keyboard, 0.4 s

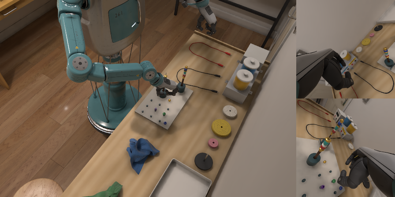R 142 997 747, 1 100 -5, 99 0 11, 12, tips 18 28 106, 17 66 108, 7 43 74. L 329 829 1029, 0 100 0, -75 0 66, 12, tips 17 -28 107, 18 -66 108, 6 -43 74. Base. Camera 1133, 4 81 59, 100 -5 0

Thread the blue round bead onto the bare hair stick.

R> d2 f59 s62 k2 q3
